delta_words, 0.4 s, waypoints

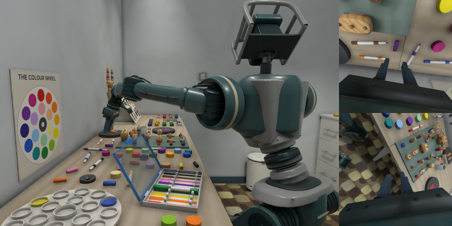R 232 202 1209, -56 83 -7, -82 -53 23, 25. L -323 240 1132, -30 95 2, -9 -1 -100, 35. Base. Camera 331, 0 13 99, 100 -1 0

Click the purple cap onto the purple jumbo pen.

R right 0 L right 0 tipaway 0 B500501496
